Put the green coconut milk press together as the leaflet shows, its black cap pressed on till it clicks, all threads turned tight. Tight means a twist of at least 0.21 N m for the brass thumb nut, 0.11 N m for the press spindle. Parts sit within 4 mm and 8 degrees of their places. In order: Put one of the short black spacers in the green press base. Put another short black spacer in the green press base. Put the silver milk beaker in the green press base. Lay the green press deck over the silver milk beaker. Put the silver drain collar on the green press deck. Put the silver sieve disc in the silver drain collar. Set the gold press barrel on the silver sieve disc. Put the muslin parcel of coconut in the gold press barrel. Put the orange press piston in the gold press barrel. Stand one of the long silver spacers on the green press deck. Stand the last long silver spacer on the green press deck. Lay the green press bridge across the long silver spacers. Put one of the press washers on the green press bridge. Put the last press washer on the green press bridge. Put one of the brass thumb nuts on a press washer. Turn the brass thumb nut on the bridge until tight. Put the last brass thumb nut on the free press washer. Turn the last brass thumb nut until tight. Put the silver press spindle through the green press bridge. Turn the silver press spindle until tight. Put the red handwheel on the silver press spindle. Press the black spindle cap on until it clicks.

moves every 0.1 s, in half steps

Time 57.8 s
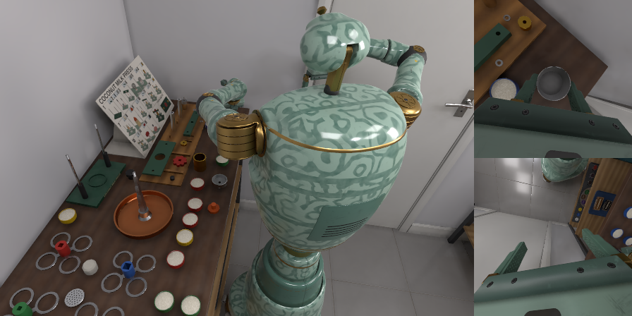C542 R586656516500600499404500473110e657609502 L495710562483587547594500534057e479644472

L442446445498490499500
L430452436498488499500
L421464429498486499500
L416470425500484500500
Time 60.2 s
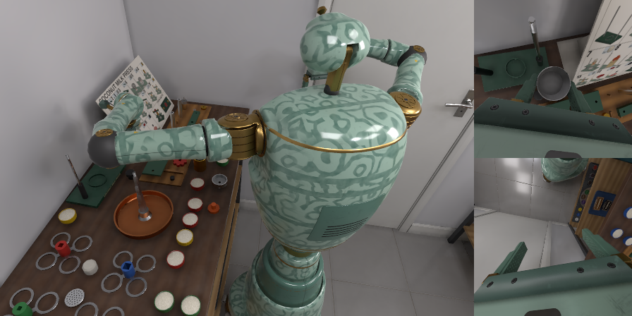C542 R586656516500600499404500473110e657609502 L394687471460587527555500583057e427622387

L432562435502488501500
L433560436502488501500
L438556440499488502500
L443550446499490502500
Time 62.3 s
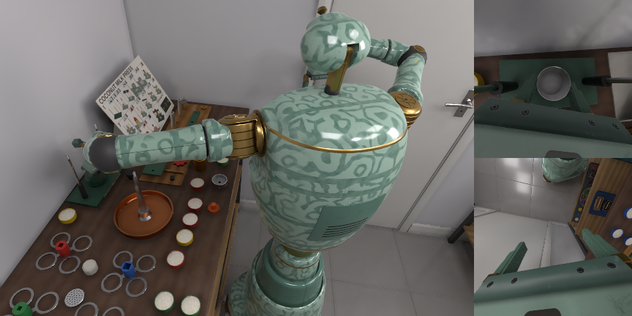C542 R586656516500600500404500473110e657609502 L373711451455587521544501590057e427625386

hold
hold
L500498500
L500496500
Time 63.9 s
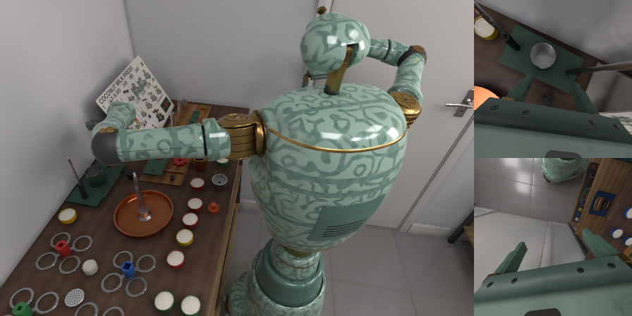C542 R586656516500600500404500473110e657609502 L387697459458591498497500600074e426625393

L537490524500460493500e497500543
L539492522500460493500e499506544
L539492522500462493500
L539492522500462493504
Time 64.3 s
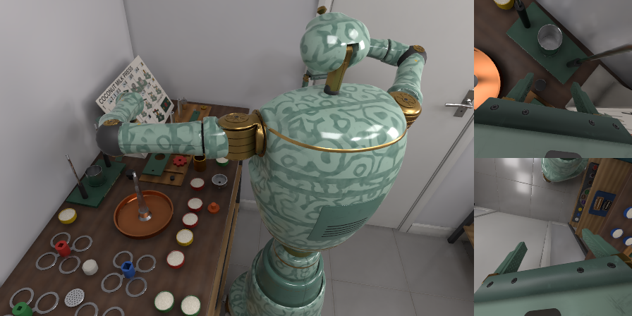C542 R586656516500600500404500473110e657609502 L396695465466593487466501594075e426625402

L539492522503462492500
L540492523503462492500
L540490523503462492500
L540490523504462495500
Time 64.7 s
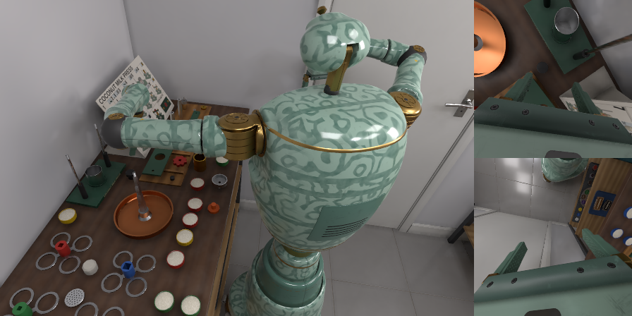C542 R586656516500600499404500473110e657609502 L403693470474595481444501583078e426626410

L540492523504462495500
L539494525505462494503
L539496525506460495500
L539502525506460495500
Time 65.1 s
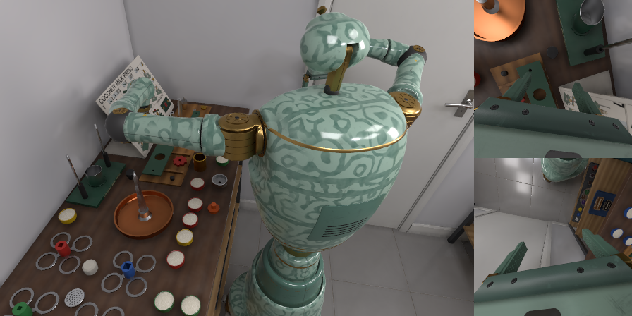C542 R586656516500600499404500473110e657609502 L412692475483596478422501563081e427626416

L539512525505462496500
L539524525505462496500
L539542525505462496500
L539554525508464496503
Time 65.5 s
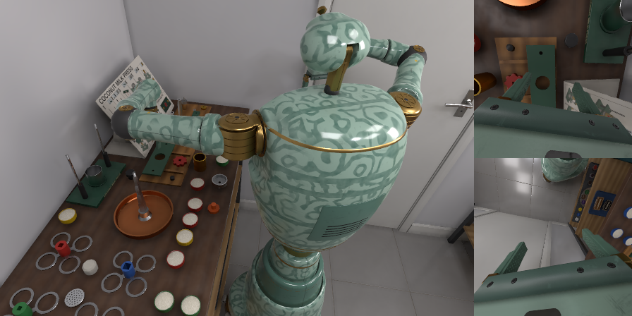C542 R586656516500600499404500473110e657609502 L421699481493597478406501535081e429628422

L534556524507466498500
L530552520506470499500
L523540516506478499500
L515526509504486498500
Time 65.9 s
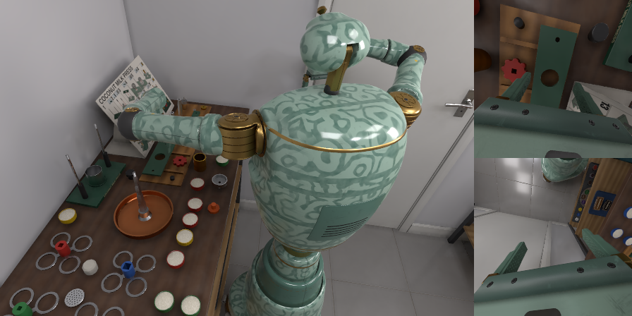C542 R586656516500600499404500473110e657609502 L426708485497598481402500517084e431632426

L508512503503494500500
hold
hold
hold
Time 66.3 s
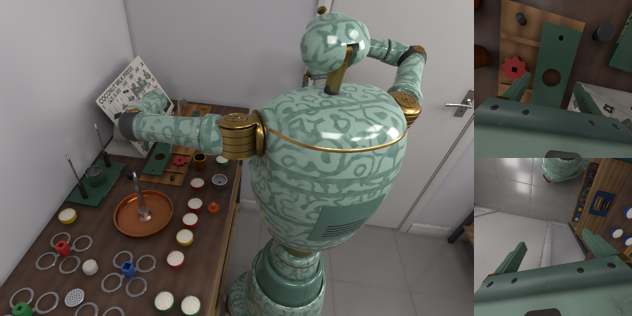C542 R586656516500600499404500473110e657609502 L427710485498598482401500515084e431633427

L500506500e501496506
L503516500
L503526500
L504534498
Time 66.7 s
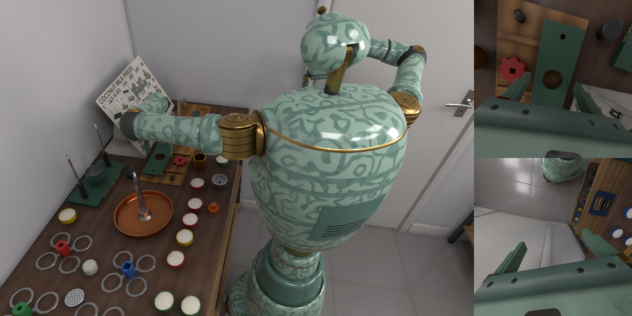C542 R586656516500600499404500473110e657609502 L428714485498598482401500515084e432633428

L503534500
L503530500
L500518500
L498508499
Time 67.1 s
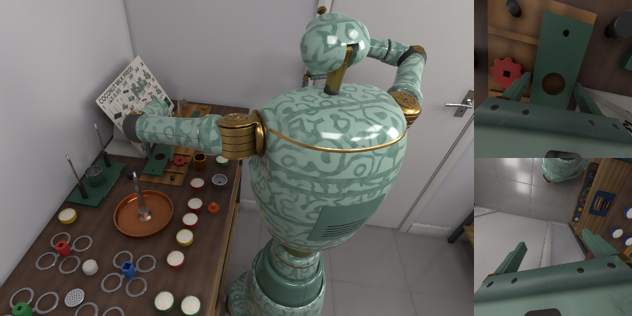C542 R586656516500600499404500473110e657609502 L428720485498598482401500515084e433636429

hold
hold
L501498498500500500460
L501498498500500500460
L500498500500500500460
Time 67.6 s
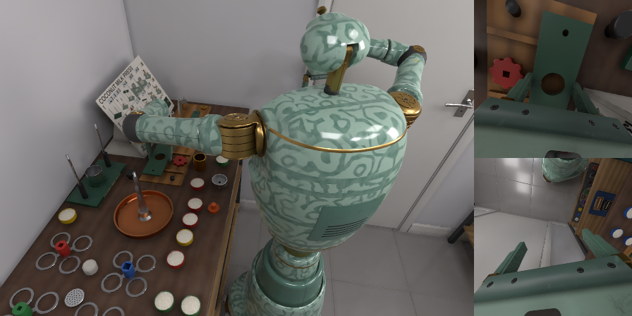C542 R586656516500600499404500473110e657609502 L428720485498598482401500515076e433636429

L500500500500500500490
L500500500500500500490
L500500500500500500490
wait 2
L500488500
L500472500
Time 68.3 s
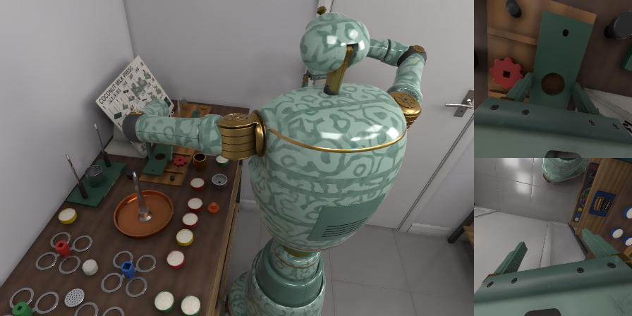C542 R586656516500600499404500473110e657609502 L428719485498598482401500515076e433636429

L496448495
L488432486
L479414479
L467406467
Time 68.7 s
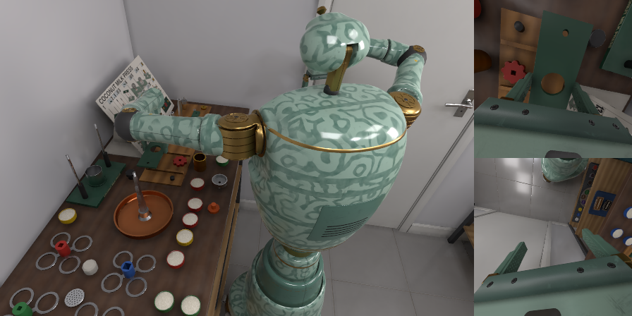C542 R586656516500600499404500473110e657609502 L425705482498598482401500515076e430631424

L456408456500502500500
L448412447
L441418442500502500500
L438422440
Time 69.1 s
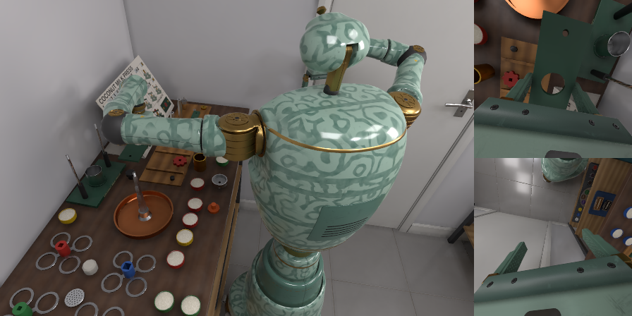C542 R586656516500600499404500473110e657609502 L413688471498598482401500516076e427624412

L438426437498502499500
L436430436
L434432434500502500500
L433434436
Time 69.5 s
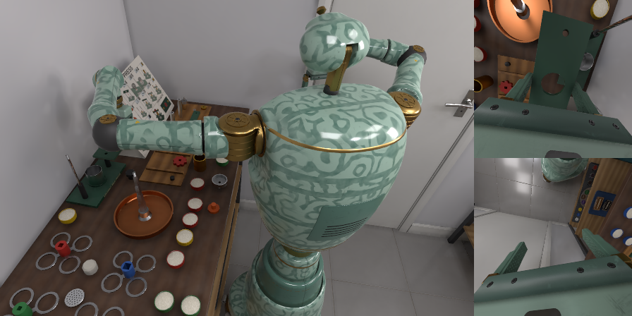C542 R586656516500600499404500473110e657609502 L399674458498598482402501518076e426621401

L441442442499502502500
L454452452
L467464467500502500500
L479474479
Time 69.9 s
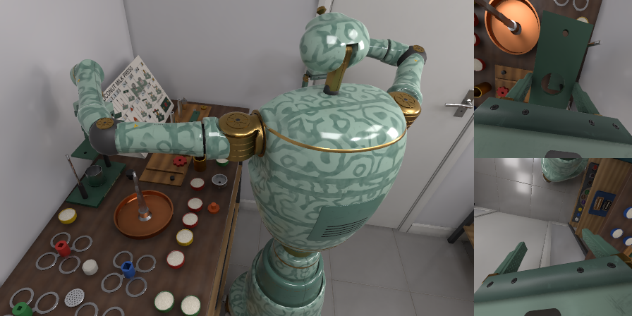C542 R586656516500600499404500473110e657609502 L390666449498598482402501520076e426619396

L491484488
hold
hold
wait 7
L503492500
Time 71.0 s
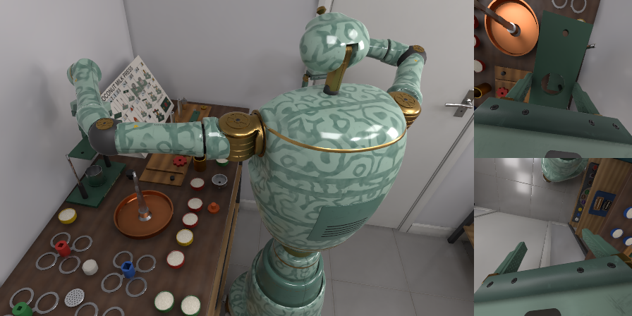C542 R586656516500600499404500473110e657609502 L389665448498598482402501519076e426619395

hold
L502494501
hold
hold
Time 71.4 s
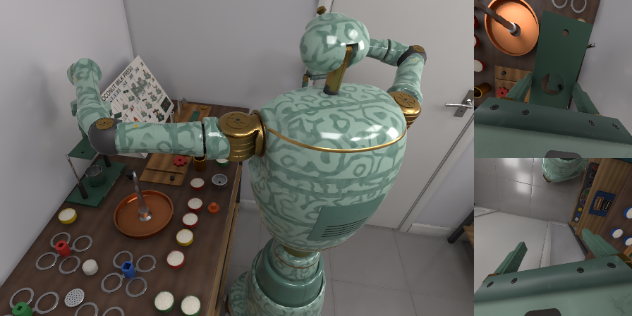C542 R586656516500600499404500473110e657609502 L389665448498598482402501519076e426619395

L496494499
L489494501
L476494504
L465496509
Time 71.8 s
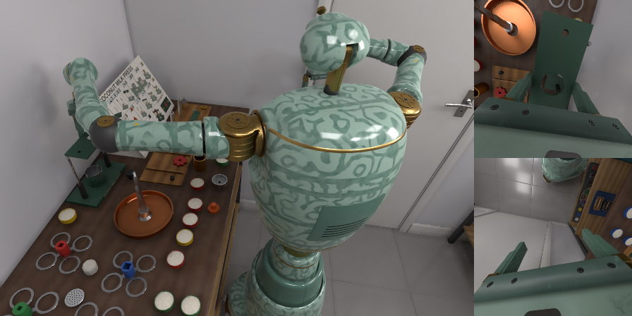C542 R586656516500600499404500473110e657609502 L385665449498598482402502519076e426619398

L457496510500500503500
L454496510
L460496507
L468500506
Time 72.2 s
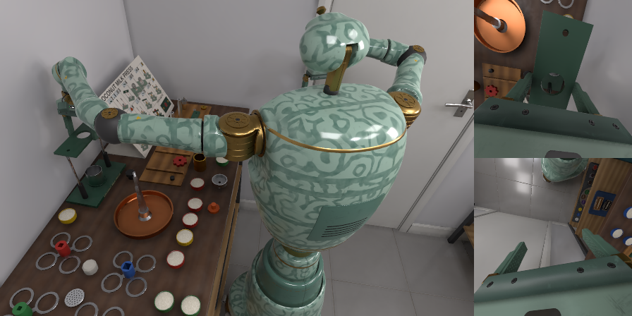C542 R586656516500600499404500473110e657609502 L376666451497598482402501519076e426619406

L480502503
L490504503
L497506500
L501506498
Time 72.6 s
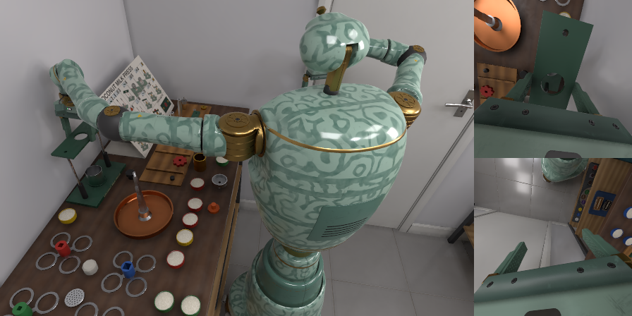C542 R586656516500600499404500473110e657609502 L374668452497598482402500519076e426619410

L501506498
L503506500e501494496
L503504500
L501498498
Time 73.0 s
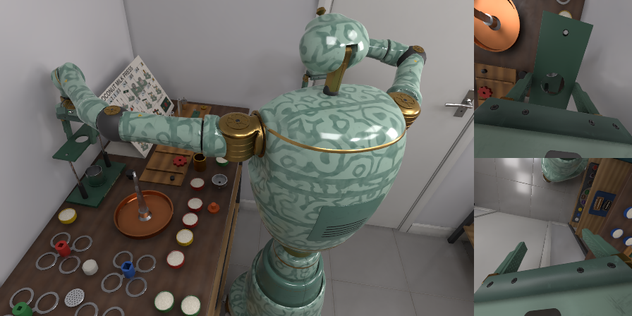C542 R586656516500600499404500473110e657609502 L374671452497598482402500519076e426619409

hold
L503494500
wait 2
L501504498
L501514498
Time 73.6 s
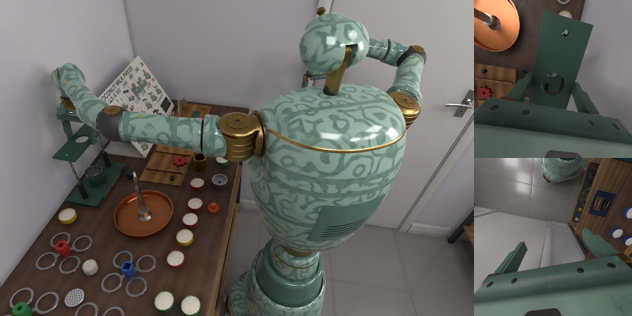C542 R586656516500600499404500473110e657609502 L374671452497598482402500519076e426619409

L501514498
L501508498
L503502500
hold
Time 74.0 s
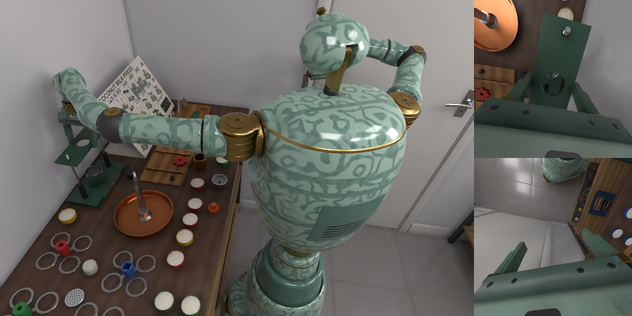C542 R586656516500600499404500473110e657609502 L374674451497598483402500519076e426620409

hold
hold
L500496500
hold
L498496499
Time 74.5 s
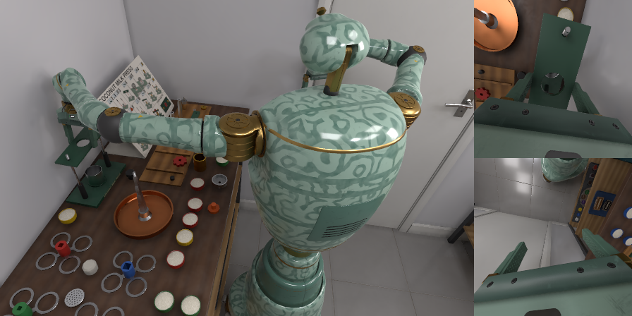C542 R586656516500600499404500473110e657609502 L374675451497598483402501520076e426620409

hold
L500496497
L502496497499500502500
L504496498
L506496499
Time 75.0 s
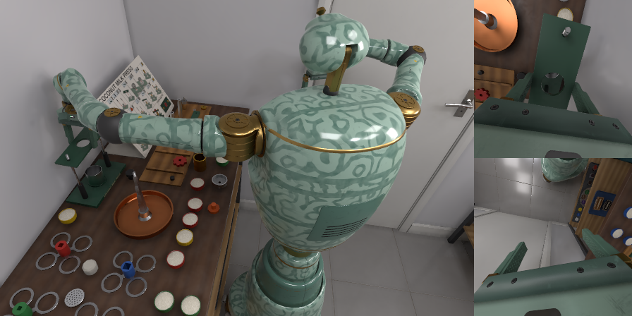C542 R586656516500600499404500473110e657609502 L374675451496598482402500520076e426621408

L506494502
L503494502
L502494504
L499494504
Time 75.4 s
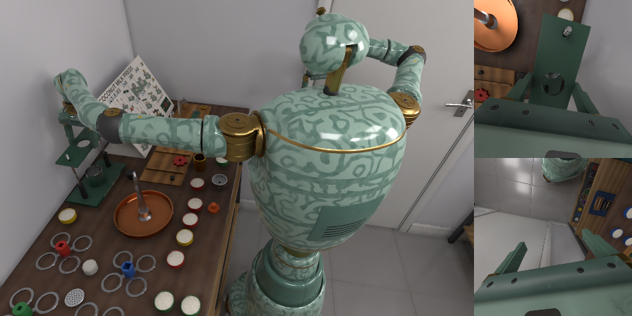C542 R586656516500600499404500473110e657609503 L374675451496598482402500519076e426621409

L498494503
hold
L498494499
hold
L501494498
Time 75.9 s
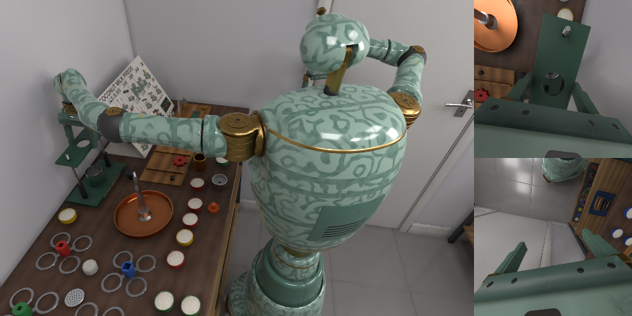C542 R586656516500600499404500473110e657609502 L374675451497598482402500520076e426621409

L502494501
hold
hold
hold
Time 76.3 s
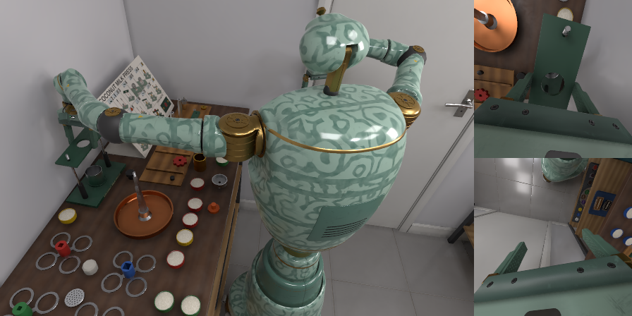C542 R586656516500600499404500473110e657609502 L374675451497598482402500520076e426621409

L503506500
L503522500
L500548500
L500566500
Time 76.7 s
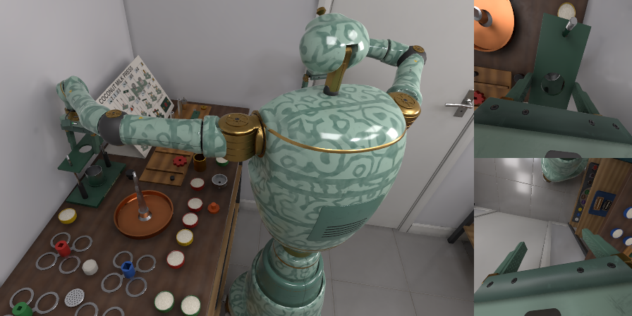C542 R586656516500600499404500473110e657609502 L374684451497598482402500520076e426623409

L503578500
L502580501
L500568500
L501550498
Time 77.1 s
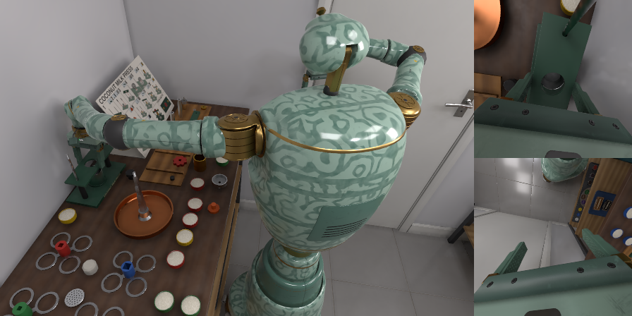C542 R586656516500600499404500473110e657609502 L374700451497598482402500520076e427629412

L501528498
L501510498
hold
hold
hold
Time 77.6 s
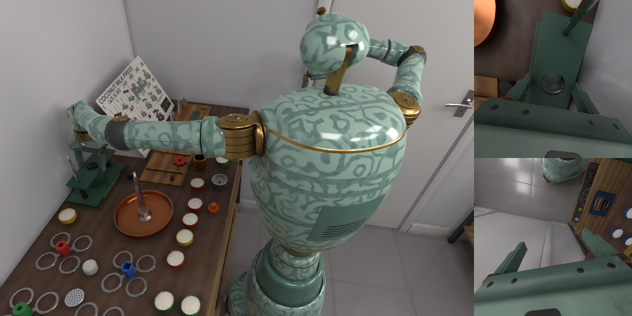C542 R586656516500600499404500473110e657609502 L374703451497598482402500520076e427630414

L500504500500500500511
hold
hold
hold
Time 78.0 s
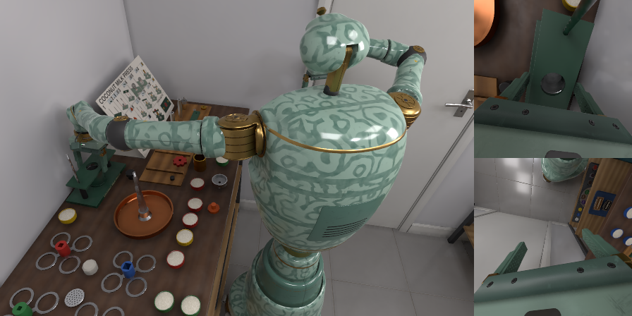C542 R586656516500600499404500473110e657609502 L374704451497598482402500520087e427631414

L501492498
L502480497
L508470499
L523464500500502500500
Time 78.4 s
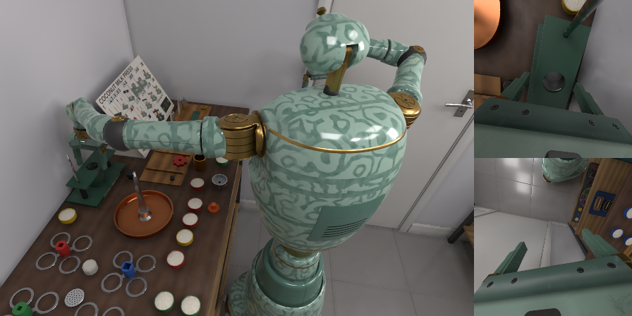C542 R586656516500600499404500473110e657609502 L375700451496598482402500520087e427629412

L543464500497504500500
L564470499496506499500
L584484502494508501497
L600500501494508501500
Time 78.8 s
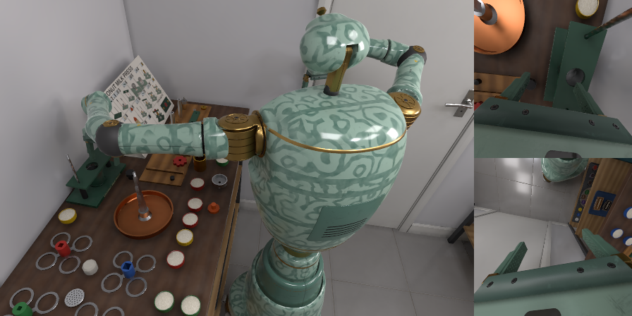C542 R586656516500600499404500473110e657609502 L390695452494598480403499525087e426625402

L610510501493508500500
L614514500493508500500
L613516501493510500500
L613516501493510500500
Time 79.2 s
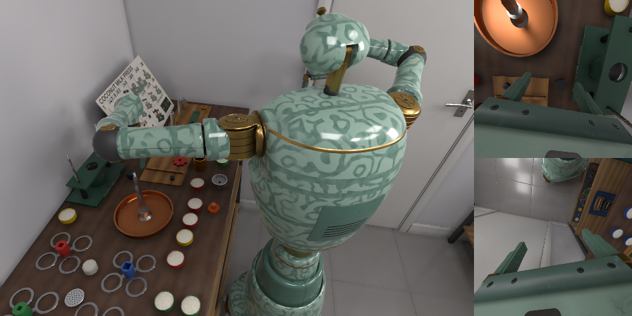C542 R586656516500600499404500473110e657609503 L413697452491597475405499531084e426625396

L614516502493508500497e499498514
L614516502493508500500
L613516501493510500500
L613516501493510500500
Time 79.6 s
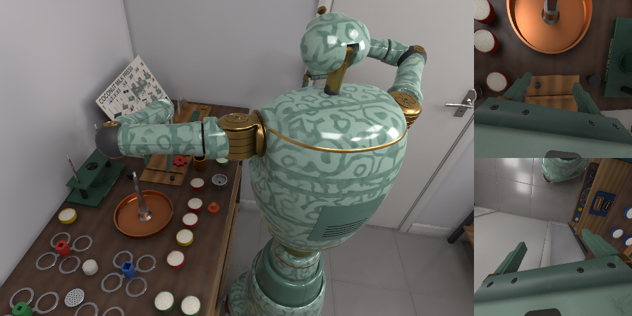C542 R586656516500600499404500473110e657609502 L437701452488595472407500538081e426626401

L613516501493508500497
L613516501493510502500
L613514501493510502500
L612514503493508502500
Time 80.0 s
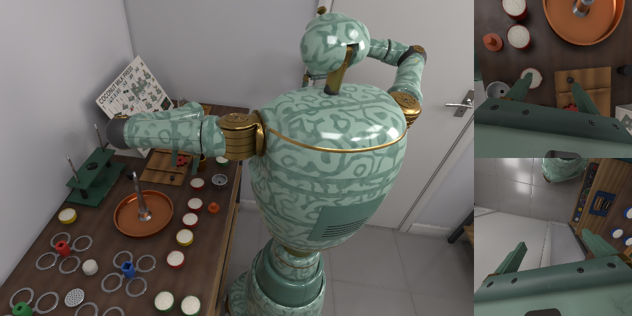C542 R586656516500600499404500473110e657609502 L458703453484594469410500543078e427629414

L610514501494508501497
L608514500494510501500
L600512501494510501500
L587512502494508501500
